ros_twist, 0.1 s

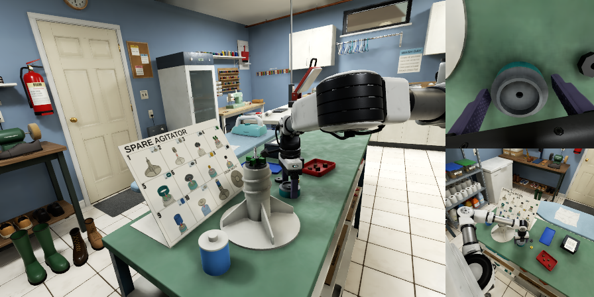R 619 142 21, 1 1 -100, 83 -55 0, 88. Base. Camera 155 719 403, 80 -53 -29, -57 -81 -9

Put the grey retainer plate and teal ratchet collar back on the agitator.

twist: {linear: {x: 0.001, y: -0.001, z: -0.006}, angular: {x: 0.00, y: 0.00, z: 0.00}}
gripper: {position: 0.088}
cmd_vel: {linear: {x: 0.000, y: 0.000}, angular: {z: 0.00}}
